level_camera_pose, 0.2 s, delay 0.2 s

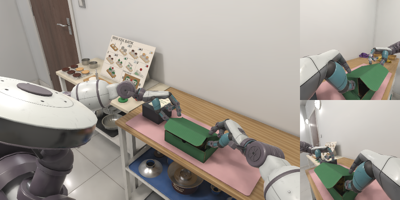R 245 630 710, -52 71 46, 28 -37 89, 14, tips 21 33 153, 23 81 154, 9 55 92. L 100 628 856, 52 71 -47, -85 40 -35, 17, tips 21 -32 153, 23 -84 155, 9 -54 93. Base. Camera 750, -1 53 85, 100 1 0
R561658427448571546528463589014t500500500i500500500m500500500 L525657464552571453415540465017t500500500i500500500m500500500 B500500500

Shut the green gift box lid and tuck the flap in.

R568648428457573553526454585015t501501500i499502501 L527651472554573458416548474016t501498499
